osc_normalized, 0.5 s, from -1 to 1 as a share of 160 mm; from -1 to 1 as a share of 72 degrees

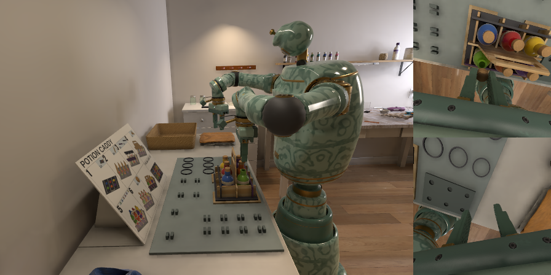R 399 -211 183, -1 0 -100, 57 -82 -1, 42. L 331 175 168, 0 0 -100, -1 -100 0, 20. Base. Camera 470 970 496, -1 -95 -30, -100 1 -3

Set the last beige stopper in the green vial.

[0.000, 0.000, 0.000, 0.000, 0.000, 0.000, 0.24, -0.004, 0.001, -0.049, 0.000, 0.000, 0.000, 1.00, 0.000, 0.000, 0.000]
